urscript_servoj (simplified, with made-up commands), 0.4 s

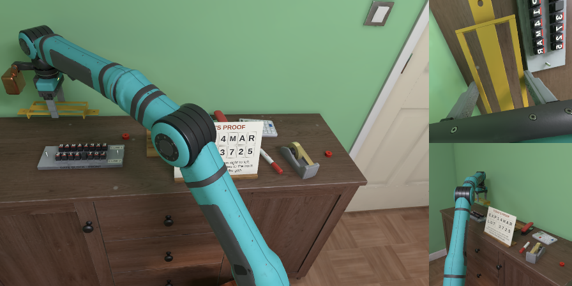R joints -52 33 57 0 90 -43, 628 722 127, 0 0 -100, -100 -8 0, 75. Camera -249 284 745, 76 -9 -64, -4 -99 9
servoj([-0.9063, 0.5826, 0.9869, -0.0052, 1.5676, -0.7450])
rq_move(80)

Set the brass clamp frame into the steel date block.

servoj([-0.9365, 0.3503, 1.3720, -0.0014, 1.4115, -0.7300])
rq_move(103)
